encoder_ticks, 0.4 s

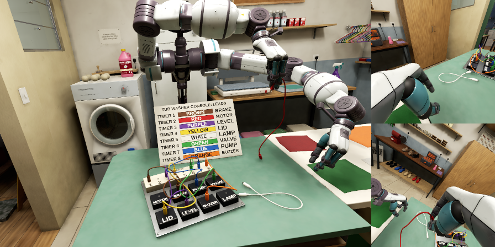R joints 134 -1 -103 82 81 -74 88, 716 284 388, 0 4 -100, 100 -1 0, 0, tips 23 45 154, 25 72 155, 8 56 78. L joints 93 56 -90 62 133 -49 -26, 824 422 86, -17 -46 -87, -94 34 0, 18, tips 21 -31 153, 22 -85 155, 9 -54 93. Torso joints 512. Base. Camera 1442 -127 536, -93 8 -35, 11 99 -7
3575,2034,872,2983,2965,1201,3044,0,23,45,154,25,72,155,8,56,78,3111,2688,1020,2752,3562,1488,1747,18,21,-31,153,22,-85,155,9,-54,93,512,0,0,2048

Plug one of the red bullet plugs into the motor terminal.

3575,2034,872,2983,2965,1201,3045,0,26,65,147,28,51,147,8,56,78,3110,2688,1021,2752,3562,1488,1747,18,21,-31,153,22,-86,154,9,-54,92,512,0,0,2048
